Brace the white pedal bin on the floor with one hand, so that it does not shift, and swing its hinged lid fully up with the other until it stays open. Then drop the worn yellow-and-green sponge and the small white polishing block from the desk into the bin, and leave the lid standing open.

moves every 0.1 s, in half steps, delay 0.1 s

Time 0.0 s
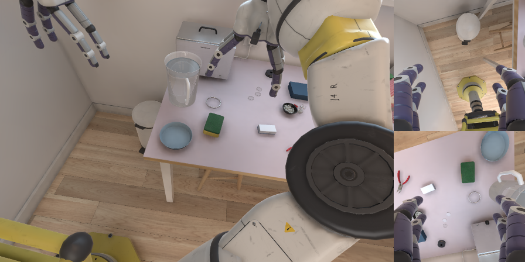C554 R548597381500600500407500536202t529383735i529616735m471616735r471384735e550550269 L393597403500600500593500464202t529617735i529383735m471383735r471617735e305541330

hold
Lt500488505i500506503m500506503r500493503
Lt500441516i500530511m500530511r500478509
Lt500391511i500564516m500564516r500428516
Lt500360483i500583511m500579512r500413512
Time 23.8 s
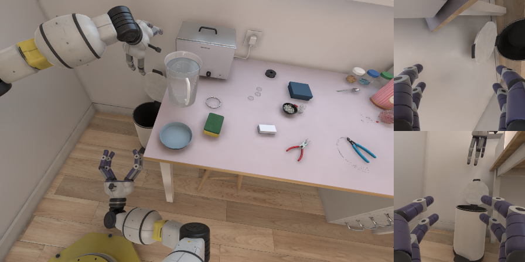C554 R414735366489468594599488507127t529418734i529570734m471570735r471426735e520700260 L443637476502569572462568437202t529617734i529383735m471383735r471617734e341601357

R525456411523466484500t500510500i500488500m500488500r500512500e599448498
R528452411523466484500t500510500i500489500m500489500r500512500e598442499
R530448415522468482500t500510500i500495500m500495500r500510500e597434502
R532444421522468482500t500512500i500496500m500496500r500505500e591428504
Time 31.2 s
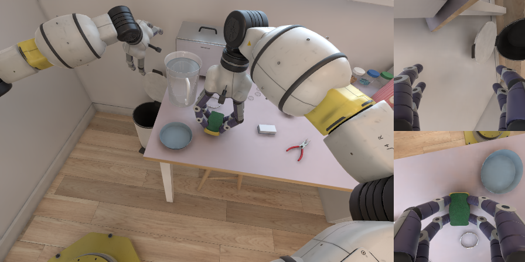C554 R529633360494599490405497530040t529467734i529533733m471533733r471467734e580558260 L443636476502569572462568437202t529617734i529383735m471383735r471617734e341601357

R500424500r500510498
R500434500i500492498e485468503
R498462501t500506499m500491498
hold
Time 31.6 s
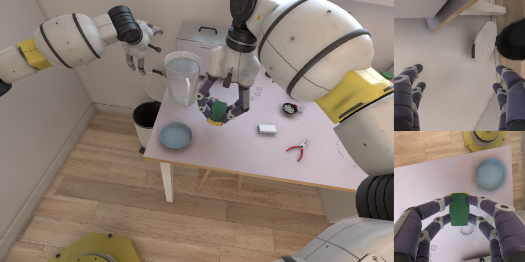C554 R529618360493599490405497530036t529469734i529531733m471532734r471469734e578553260 L443636476502569572462568437202t529617734i529383735m471383735r471617734e341601357

Rt500505499i500493499m500492498
Rt500504499i500495500m500494499r500506499
Rt500502499i500498500m500496499r500504499
R498498497498500501500t500501500m500497500r500503500
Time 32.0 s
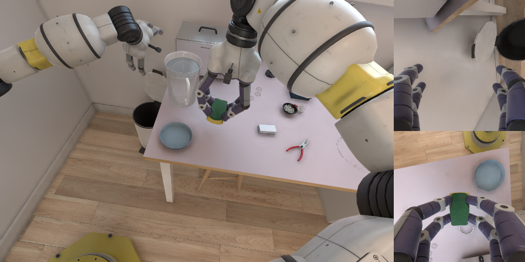C554 R529618360494599490405497530036t529470734i529531734m471532734r471468734e578553260 L443636476502569572462568437202t529617734i529383735m471383735r471617734e341601357

R489498478496500508500i500498499m500497499r500503499
R476496456493502515500t500501500i500498500m500497500
R464494435492502523500m500497499r500503499
R454492422488502528500
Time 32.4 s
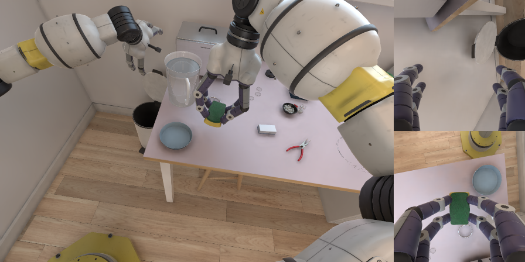C554 R525617353487598487405492531041t529467735i529534735m471535735r471466735e582555256 L443636476502569572462568437202t529617734i529383735m471383735r471617734e341601357

R450492413486504532500i500497499
R446494411484504536500m500496499e536534447
R444498410483504539500r500504499e536536443
R442502411485504540500
